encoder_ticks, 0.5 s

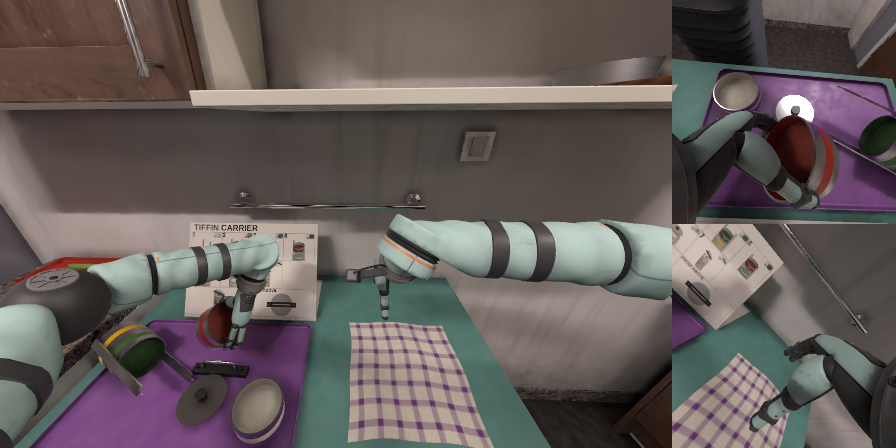R joints 108 54 -81 110 -139 94 -125, 526 -72 246, 0 0 -100, 100 0 0, 81, tips 13 -10 103, 18 89 104, 3 90 105. L joints 95 48 -91 71 140 -127 -47, 546 291 131, 20 72 -67, 73 34 59, 81, tips 13 12 102, 18 -96 100, 3 -95 102. Torso joints 221. Base. Camera 172 4 576, 90 4 -43, 4 -100 -1
3273,2661,1131,3301,463,3118,630,81,13,-10,103,18,89,104,3,90,105,3129,2596,1015,2861,3646,599,1510,81,13,12,102,18,-96,100,3,-95,102,221,0,0,2048

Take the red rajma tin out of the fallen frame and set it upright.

3273,2661,1131,3301,463,3118,630,81,13,-10,103,18,89,104,3,90,105,3101,2587,1116,2790,3688,713,1491,80,13,-7,105,16,-71,106,5,-84,104,221,0,0,2048
